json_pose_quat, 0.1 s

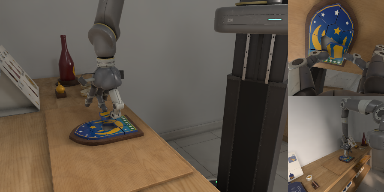R 416 -343 65, -1 -2 -100, -19 -98 2, 40, tips 0 -33 158, 30 119 162, 0 31 160, -30 115 165. Camera 904 282 387, -70 -64 -31, -68 74 -1
{"arm": {"position": [0.416, -0.343, 0.065], "rotation": [0.011, 0.995, -0.097, -0.002], "gripper": 0.040, "thumb": [0.000, -0.033, 0.158], "index": [0.030, 0.119, 0.162], "middle": [0.000, 0.031, 0.160], "ring": [-0.030, 0.115, 0.165]}}

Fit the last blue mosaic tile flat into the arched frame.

{"arm": {"position": [0.427, -0.322, 0.058], "rotation": [0.011, 0.981, -0.195, -0.003], "gripper": 0.025, "thumb": [0.000, -0.026, 0.155], "index": [0.030, 0.120, 0.161], "middle": [0.000, 0.022, 0.156], "ring": [-0.030, 0.121, 0.161]}}
